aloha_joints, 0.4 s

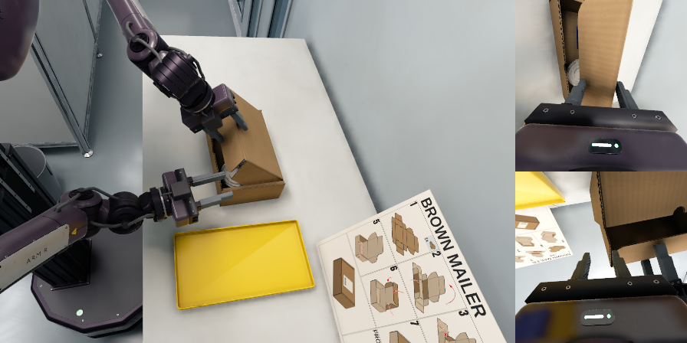R joints -13 31 -58 88 57 17 35, 407 -132 981, 98 18 -1, -17 98 7, 40. L joints 27 24 -76 106 15 -81 -27, 444 -6 1014, 57 1 -82, 82 2 57, 56. Torso joints 945. Base. Camera 309 -473 1589, 25 50 -83, 96 -22 16
[0.466, 0.415, -1.322, 1.845, 0.261, -1.412, -0.467, 0.51, -0.232, 0.538, -1.021, 1.536, 0.987, 0.297, 0.609, 0.36, 0.945, 0.000, 0.000, 0.000]

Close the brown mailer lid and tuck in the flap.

[0.467, 0.416, -1.323, 1.843, 0.262, -1.408, -0.465, 0.50, 0.067, 0.877, -1.025, 1.434, 0.485, 0.614, 0.871, 0.36, 0.945, 0.000, 0.000, 0.000]
